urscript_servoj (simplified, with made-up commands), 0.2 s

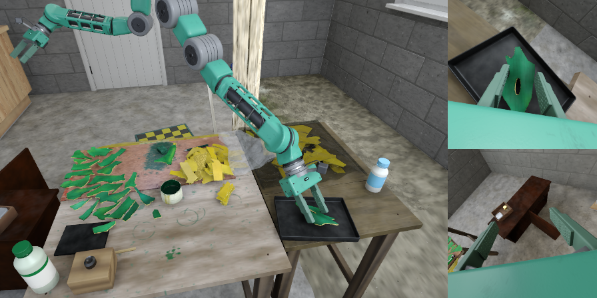R joints 39 -48 46 102 65 -76 147, 422 -384 270, 82 14 -56, 16 -99 -2, 104. L joints 93 4 31 33 20 -27 170, -12 875 25, 5 71 -71, 100 -7 0, 50. Torso joints 511. Base. Camera 526 1094 634, -53 -62 -58, -76 65 0
right: servoj([0.6818, -0.8375, 0.8040, 1.7849, 1.1394, -1.3194, 2.5609])
right: rq_move(0)
left: servoj([1.6223, 0.0694, 0.5444, 0.5689, 0.3420, -0.4738, 2.9711])
left: rq_move(133)
set_torso([0.511])
set_base([0.000, 0.000, 0.0000])

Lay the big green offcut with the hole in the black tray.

left: servoj([1.6227, 0.1066, 0.5048, 0.5403, 0.3508, -0.4380, 2.9425])
left: rq_move(134)
